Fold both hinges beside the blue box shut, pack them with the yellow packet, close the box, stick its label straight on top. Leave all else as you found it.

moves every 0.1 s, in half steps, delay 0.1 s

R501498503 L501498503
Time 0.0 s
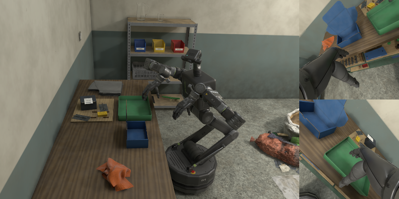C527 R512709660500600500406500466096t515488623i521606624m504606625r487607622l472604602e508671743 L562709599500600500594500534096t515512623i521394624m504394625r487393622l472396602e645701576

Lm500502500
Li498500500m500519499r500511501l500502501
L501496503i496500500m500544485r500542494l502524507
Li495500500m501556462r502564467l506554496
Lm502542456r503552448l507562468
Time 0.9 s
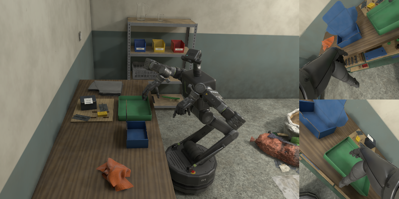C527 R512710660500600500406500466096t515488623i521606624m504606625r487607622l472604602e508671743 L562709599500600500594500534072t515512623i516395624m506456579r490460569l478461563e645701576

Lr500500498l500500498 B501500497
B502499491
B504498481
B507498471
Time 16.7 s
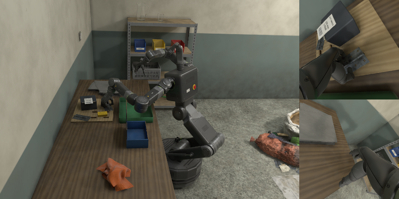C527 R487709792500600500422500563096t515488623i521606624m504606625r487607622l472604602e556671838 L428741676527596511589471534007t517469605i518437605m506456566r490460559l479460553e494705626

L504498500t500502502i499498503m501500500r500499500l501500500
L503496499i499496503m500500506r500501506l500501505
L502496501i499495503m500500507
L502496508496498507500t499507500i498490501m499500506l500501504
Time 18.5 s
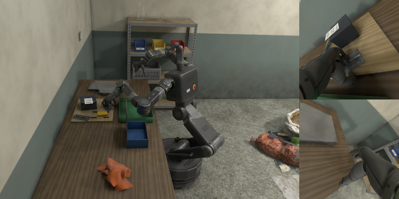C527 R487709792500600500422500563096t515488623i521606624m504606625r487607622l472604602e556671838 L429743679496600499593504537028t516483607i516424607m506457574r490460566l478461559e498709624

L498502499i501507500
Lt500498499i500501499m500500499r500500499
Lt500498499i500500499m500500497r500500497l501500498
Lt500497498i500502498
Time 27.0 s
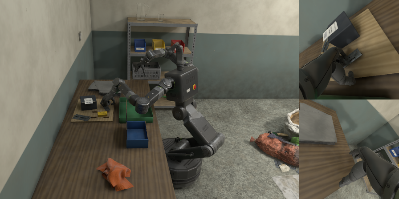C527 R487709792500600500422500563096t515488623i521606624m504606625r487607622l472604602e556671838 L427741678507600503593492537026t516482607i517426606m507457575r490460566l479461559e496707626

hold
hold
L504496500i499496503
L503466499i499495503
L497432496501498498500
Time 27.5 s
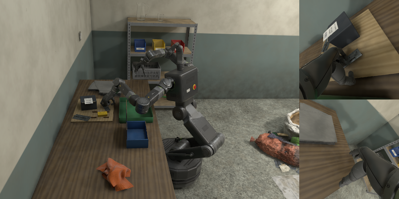C527 R487710792500600500422500563096t515488623i521606624m504606625r487607622l472604602e556671838 L427741678507600503593492537026t516482607i516426607m507457575r490460566l479461559e496708626

L483410489500494500500i500499500
L469408478497490501500i500501499
L455408470497488501500i500502499
L448410467499486502500
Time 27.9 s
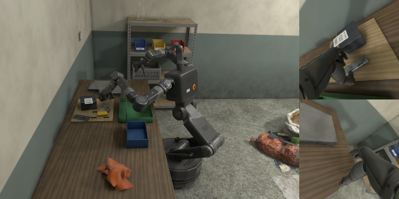C527 R487709792500600500422500563096t515488623i521606624m504606625r487607622l472604602e556671838 L422723675507600503591492541028t516482607i516422608m507457575r490460566l479461559e489702630

L447414464499484502500i500501499
L448416462496484503500
L451424461496482503500
L450432459498480504500
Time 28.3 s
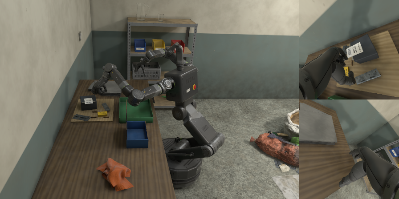C527 R487710792500600500422500563096t515488623i521606624m504606625r487607622l472604602e556671838 L410705667506600503585493551027t516482607i516424607m507457575r490460566l479461559e481693636

L453444453498476504500
L453454449495474504500
L455468445495470504500e474472534
L457480442495468504500
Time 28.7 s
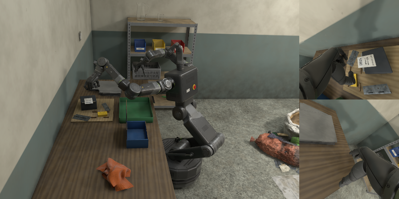C527 R487709792500600500422500563096t515488623i521606624m504606625r487607622l472604602e556671838 L399695657504600502575495566027t516482607i516424607m507457575r490460566l479461559e476685643

L461498442495466504500
L467510443494466506500
L478526449495468504500
L487542454495470504500
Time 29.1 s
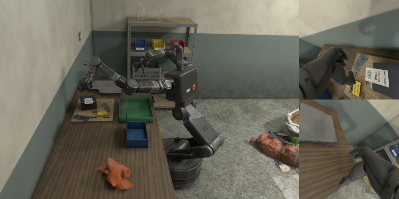C527 R487709792500600500422500563096t515488623i521606624m504606625r487607622l472604602e556671838 L391695645502600500557499582027t516482607i516424607m507457575r490460566l479461559e473682648

L496558461495472504500
L508572468496474503500
L516586475496478503500
L523594479498482504500
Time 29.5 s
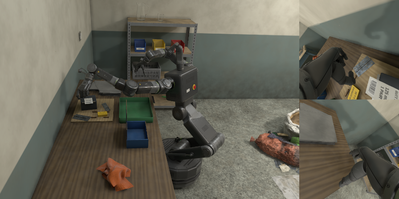C527 R487709792500600500422500563096t515488623i521606624m504606625r487607622l472604602e556671838 L390707637500600498541501591027t516482607i516424607m507457575r490460566l479461559e474685647

L529602480499482502500
L528596483499482502500
L519560490
L508518498500496500500
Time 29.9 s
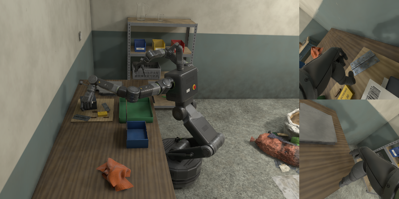C527 R487709792500600500422500563096t515488623i521606624m504606625r487607622l472604602e556671838 L395730632499600496527504596027t516482607i516424607m507457575r490460566l479461559e479694639

hold
hold
hold
hold
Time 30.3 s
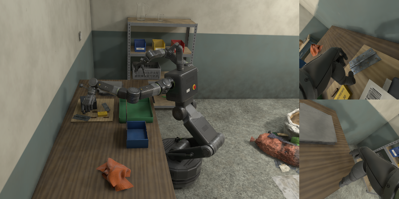C527 R487709792500600500422500563096t515488623i521606624m504606625r487607622l472604602e556671838 L395731633499600496526504596027t516482607i516424607m507457575r490460566l479461559e479694639

L504520502
L505544503
L506552501
L506544501
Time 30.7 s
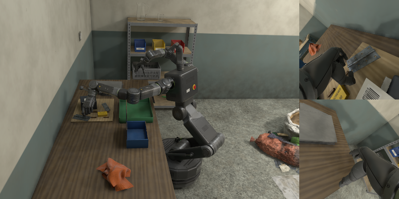C527 R487710792500600500422500563096t515488623i521606624m504606625r487607622l472604602e556671838 L395737633499600496527504596027t516482607i516424607m507457575r490460566l479461559e479695638

L506530501
L504518500
hold
L502502501
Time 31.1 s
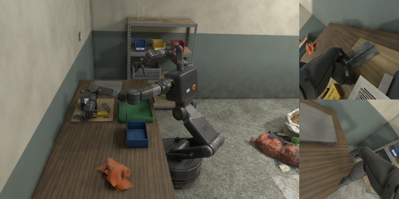C527 R487709792500600500422500563096t515488623i521606624m504606625r487607622l472604602e556671838 L396743633499600496527504596027t516482606i516424607m507457575r490460566l479461559e480696638

Lt500501500i500500501
hold
Lt501498500i500502501
L501502498t502492500i501508501
L500502496t502491501i501507501
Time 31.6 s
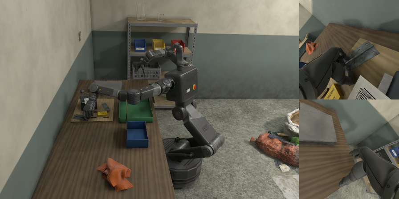C527 R487710792500600500422500563096t515488623i521606624m504606625r487607622l472604602e556671838 L396743633499600496526504596026t516481606i516424607m507457575r490460566l479461559e480696638

Lt500498500i500502500m500500499r500500499
L503502495t500497499i500501499m500500497r500500497l501500497
L503502495500498500500t500496498i500502498
Lm500500497r500500497
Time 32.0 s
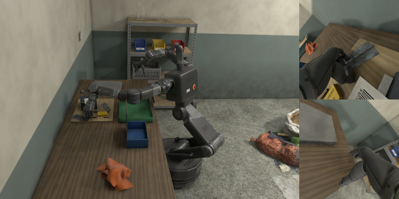C527 R487710792500600500422500563096t515488623i521606624m504606625r487607622l472604602e556671838 L395743632499600497526503596019t516477606i517430606m507457572r490460564l479461557e480696638

L503500499t501494499i500505500m500500497r500500497l501500497
L504498500503500499500m500500497
L504496500511500497500m500500497r500500497
L503496499522500494500t501493498i501505499m500500497r500499497l500500498
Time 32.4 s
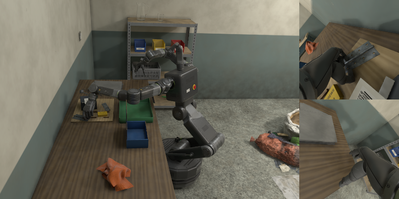C527 R487709792500600500422500563096t515488623i521606624m504606625r487607622l472604602e556671838 L395743632499600498526502597019t516477606i517430606m507457569r490460561l479461555e480696638

L503494499529500493500t501493498i501505499m500500497l500500498
L504492497532500492500
L502492496532500492500m500500497r500499498l500499499
L501494498529500493500
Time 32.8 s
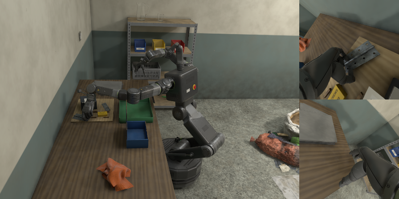C527 R487709792500600500422500563096t515488623i521606624m504606625r487607622l472604602e556671838 L395742633504598518525482595019t517477607i517430606m507457566r490459558l479461553e479695638

L502496501516502495500
L504498502508502498500m500499499r499499499l500499499
hold
hold
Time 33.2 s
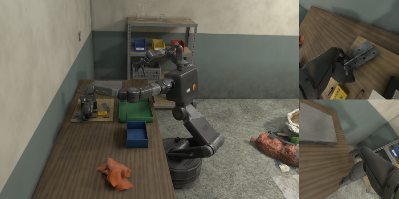C527 R487709792500600500422500563096t515488623i521606624m504606625r487607622l472604602e556671838 L395741633507596528525471592019t517477607i517430607m507456564r490458557l479459552e478694640

Lt500495498i500504499r500499499
L505498503498500499500t500498500i500501500r501500500
L504500505490500501500t500501500i500499500
L504502505481500505500t500502500i500499500r500501500
L506504506476500507500t500503500i500498500
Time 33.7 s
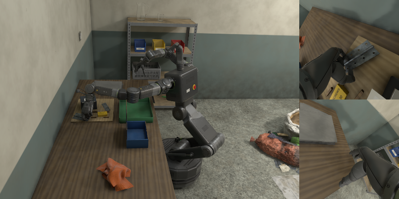C527 R487710792500600500422500563096t515488623i521606624m504606625r487607622l472604602e556671838 L395741633507597524525475593019t517477607i517430607m507456563r491458556l478459551e478694639

L504504505473500508500t500503500i500497500
L504506502471500507500t500503500i500496500
L504504502474500506500
L504502500484500505500i499497501
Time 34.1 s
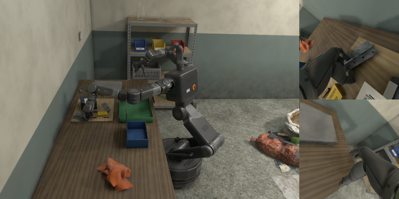C527 R487709792500600500422500563096t515488623i521606624m504606625r487607622l472604602e556671838 L395743633500600503526497596024t517480607i517427606m507456563r490459556l478459551e480696638

hold
hold
Lt499500500
Lt500497500i500501502m500501511r500501510l500502508
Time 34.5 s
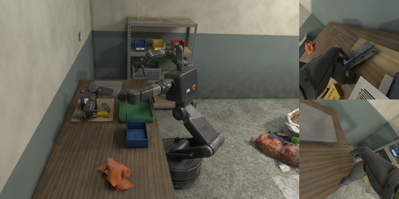C527 R487709792500600500422500563096t515488623i521606624m504606625r487607622l472604602e556671838 L395743633499600498526502596026t517481606i516425606m507456563r490459556l478459551e480696638

L502500496503500499500t500495500i500504501
L500498491504500497500
Li500504501
L501500498503500499500t499503500i500504501
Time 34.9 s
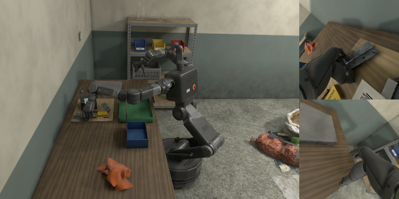C527 R487709792500600500422500563096t515488623i521606624m504606625r487607622l472604602e556671838 L395743632500600499526501596019t517478607i517430607m507457574r490460566l478461559e480696638

Li500504501
Lt500503500i500504501
L503498499503500499500i500504501
L502498496505500498500i500504501
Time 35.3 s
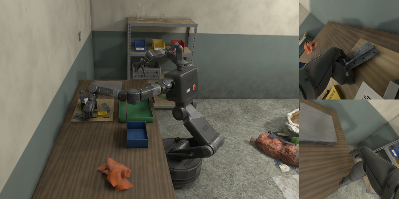C527 R487709792500600500422500563096t515488623i521606624m504606625r487607622l472604602e556671838 L395743632500600500526501597021t516481607i517434607m507457574r490460566l478461559e480696638

L502498496511500497500i500504501
L500498496515500497500i500504501
L501498494519500495500
L501498494522500494500i501504501
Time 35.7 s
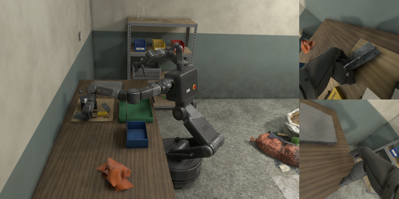C527 R487709792500600500422500563096t515488623i521606624m504606625r487607622l472604602e556671838 L395743631502600507526493596019t517481607i518438607m507457574r490460566l478461559e480696638

L501496494523500495500i501504501
L499496493523500495500
L499498493521502495500i500504501
L500500496518502496500i500504501
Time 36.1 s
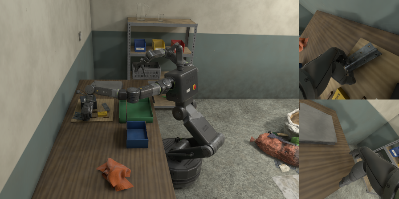C527 R487709792500600500422500563096t515488623i521606624m504606625r487607622l472604602e556671838 L395742630506597522525477594016t517481607i519443607m507457574r490460566l478461559e478694639

L502500496514500496500i500504501
L503502499508500498500i500504501
Lt500495498i500502498r500500499
Lt501485496i502509493m500500497r500500497l501499498
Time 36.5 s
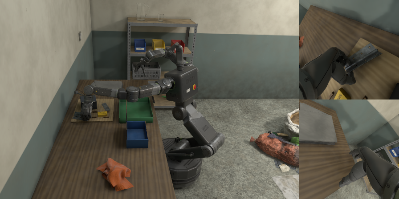C527 R487710792500600500422500563096t515488623i521606624m504606625r487607622l472604602e556671838 L395742629508596529525470592013t516480607i519448607m507457574r490460566l478461559e477693641

Lt502477492i504515487
Lt502479492i503514489m500500497r500500497l501499497
L502496501t502482493i503515492m500500497r500500497
Lt503480492i503516492m500500497r500500497l500500498
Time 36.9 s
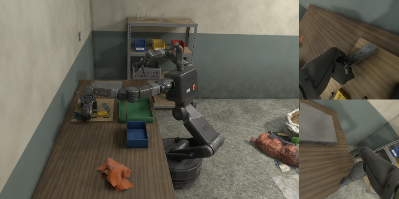C527 R487710792500600500422500563096t515488623i521606624m504606625r487607622l472604602e556671838 L394742629508595529525470592000t517468604i521454601m507457571r490459563l479460557e477693641

Lt503481490i504517489m500500497r500500497l500500498
Lt503481488i504518486m500500497r500500497l500500498
Lm500500497l500499498
Lm500500497r500499497l500499498
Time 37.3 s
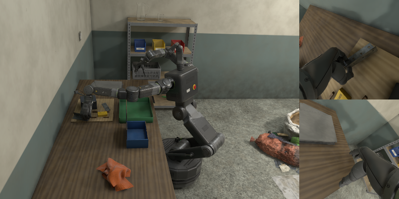C527 R487709792500600500422500563096t515488623i521606624m504606625r487607622l472604602e556671838 L394741629507595529525470592000t517466606i520454605m507456567r490460559l479460554e477693641

Lt502482489i504517486m500500498r500500498
L504502502503500499500t501491496i502509494r500500499
L504500505504500497500t500501500i500501500m500500502r500501502l500501501
L504492505501500498500i500499500
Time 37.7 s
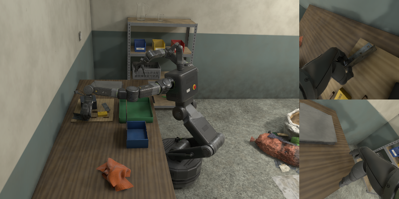C527 R487710792500600500422500563096t515488623i521606624m504606625r487607622l472604602e556671838 L394741629508595530525469592000t517466607i520453605m507456565r490459558l478459552e477693641

L504484500496500503500t500502499i500499500r500500501
L503472499494500503500t500502500i500498500
L504462502492500502500t500504500i500498501
L505458512492500502500t500508500i498485501m500500502r500500502l500500502
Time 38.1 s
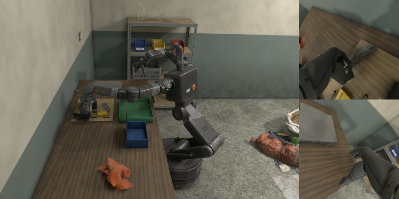C527 R487709792500600500422500563096t515488623i521606624m504606625r487607622l472604602e556671838 L394738629507596528525472593000t517469607i520451606m507456567r490460559l478460553e477693641

L510462519t499512500i497479501m500501505r500500504l501502503
L513474530t498513503i497477501l501502503
L514486540t498511503i498485501m499500504r500500504l501501503
L514498537t499505500
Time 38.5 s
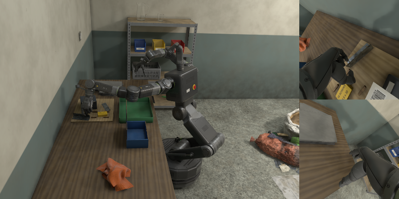C527 R487709792500600500422500563096t515488623i521606624m504606625r487607622l472604602e556671838 L396732635506597525525475593027t516484609i517427607m507457572r491460563l479462557e478692640

L510506528t499500498m500500502
L506508515t501497497m500500501r500500502l500500501
L503506506l500500501
L502506496t501498499
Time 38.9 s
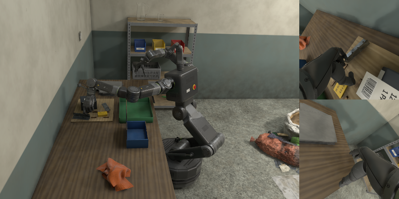C527 R487709792500600500422500563096t515488623i521606624m504606625r487607622l472604602e556671838 L397732639506597524525475593027t516483607i517426607m506457574r491460565l479462558e478693639

L500508488t500499500l500499501
L498510483i499497502
L499512481
L498516483i499496503
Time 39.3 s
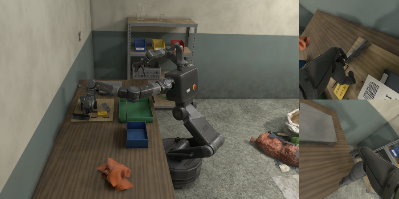C527 R487709792500600500422500563096t515488623i521606624m504606625r487607622l472604602e556671838 L397733636506597524525475594025t516482606i517426606m506457574r491460566l479461560e478692640

L499520486
L500518488500500500500
L501514489495500502500i500501500
L502514492489500503500i500501499
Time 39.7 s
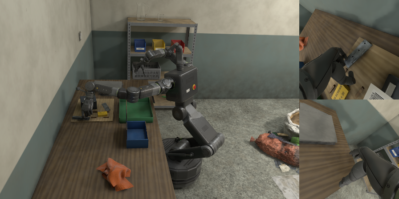C527 R487710792500600500422500563096t515488623i521606624m504606625r487607622l472604602e556671838 L395738633506597523525476594027t516482607i516423609m506457574r491460566l479461560e478693639

L503514495485500503500i500501499
L502514496484500505500i500501499
L501512498481500505500
L503508499486500504500
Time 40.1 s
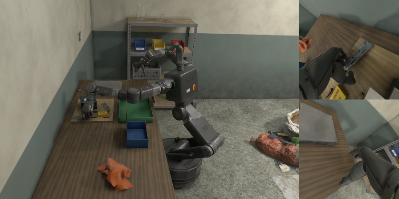C527 R487709792500600500422500563096t515488623i521606624m504606625r487607622l472604602e556671838 L395741632504599513526486596026t516482607i516424607m506457574r491460566l479461560e479694639

hold
hold
L502498501500500500500i500499501
L493494501497494501500t500502500i500496501
L480490498495488502500i499496501
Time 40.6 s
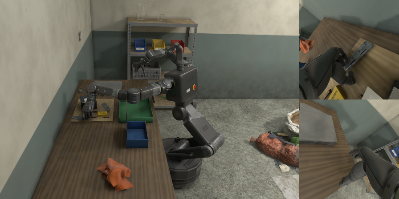C527 R487709792500600500422500563096t515488623i521606624m504606625r487607622l472604602e556671838 L395742632502600508526491596026t516482607i516425607m506457574r491460566l479461560e479695638

L469490499493482501500
L463494500492480502500
L464498499492480502500i500501500
L471502498492482502500e454484575
